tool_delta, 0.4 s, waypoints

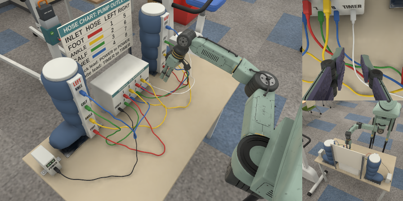R 91 757 828, -29 95 7, 59 12 80, 27. Base. Camera 913, 1 76 65, 100 -2 0

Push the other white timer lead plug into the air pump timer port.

R472486483486498496500 B500500500
